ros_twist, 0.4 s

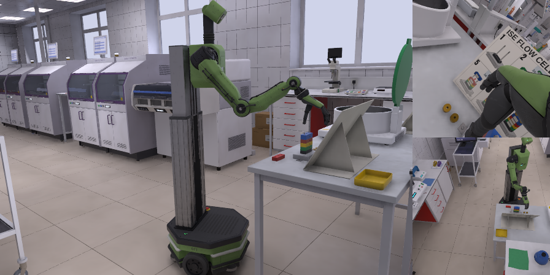R 652 -152 157, 0 0 -100, 100 1 0, 86, tips 15 -5 125, 21 95 127, 4 97 126, -12 96 122. Base. Camera 729 -1861 456, -35 91 -22, 94 35 -4

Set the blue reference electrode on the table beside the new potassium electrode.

twist: {linear: {x: -0.052, y: -0.156, z: 0.005}, angular: {x: 0.00, y: 0.00, z: -0.48}}
gripper: {position: 0.053}
thumb: {thumb_x: 0.000, thumb_y: 0.036, thumb_z: 0.000}
index: {index_x: 0.000, index_y: -0.032, index_z: 0.000}
middle: {middle_x: 0.000, middle_y: -0.037, middle_z: 0.000}
ring: {ring_x: 0.000, ring_y: -0.035, ring_z: 0.000}
cmd_vel: {linear: {x: 0.000, y: 0.000}, angular: {z: 0.000}}
